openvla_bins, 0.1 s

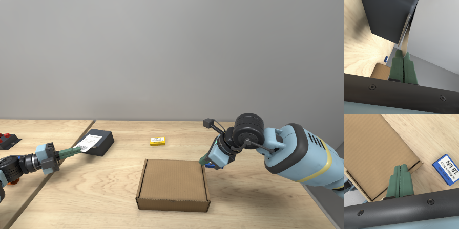R 111 167 495, -40 60 69, 52 -47 71, 0. L -410 156 599, 82 -19 55, 4 -93 -37, 0. Base. Camera 550, 0 -83 -56

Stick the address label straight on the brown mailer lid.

128 128 128 128 128 128 11 128 119 120 126 128 128 1 128 128 128
